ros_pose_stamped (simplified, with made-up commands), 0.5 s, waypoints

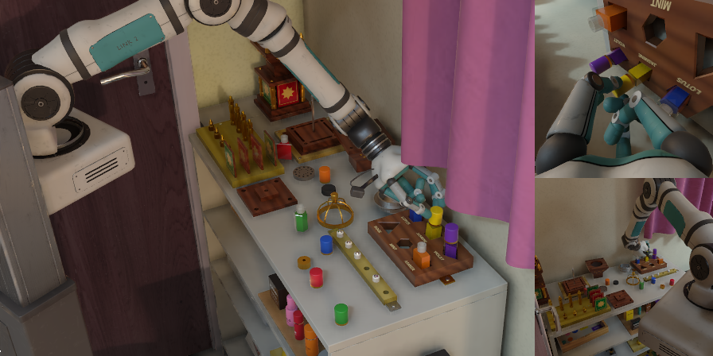R 580 -495 87, 3 -78 -63, 94 23 -24, 17, tips 0 -17 147, -22 7 87, -9 -14 111, -10 12 147, -39 -13 146. Base. Camera -594 -1286 1115, 57 61 -55, 69 -72 -8
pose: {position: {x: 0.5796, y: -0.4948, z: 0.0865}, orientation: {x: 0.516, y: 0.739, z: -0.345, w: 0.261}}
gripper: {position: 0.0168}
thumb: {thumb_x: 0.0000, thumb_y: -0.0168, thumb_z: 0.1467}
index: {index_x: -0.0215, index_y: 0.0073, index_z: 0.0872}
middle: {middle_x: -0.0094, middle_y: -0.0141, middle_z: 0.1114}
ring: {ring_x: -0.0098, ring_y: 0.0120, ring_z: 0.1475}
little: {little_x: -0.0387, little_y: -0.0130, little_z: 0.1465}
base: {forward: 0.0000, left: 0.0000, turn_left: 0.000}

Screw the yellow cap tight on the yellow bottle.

pose: {position: {x: 0.5812, y: -0.4969, z: 0.0851}, orientation: {x: 0.651, y: 0.614, z: -0.404, w: 0.190}}
gripper: {position: 0.0216}
thumb: {thumb_x: 0.0000, thumb_y: -0.0177, thumb_z: 0.1476}
index: {index_x: -0.0201, index_y: 0.0066, index_z: 0.0934}
middle: {middle_x: -0.0115, middle_y: -0.0164, middle_z: 0.1048}
ring: {ring_x: -0.0095, ring_y: 0.0158, ring_z: 0.1451}
little: {little_x: -0.0386, little_y: -0.0130, little_z: 0.1464}
base: {forward: 0.0000, left: -0.0001, turn_left: 0.000}
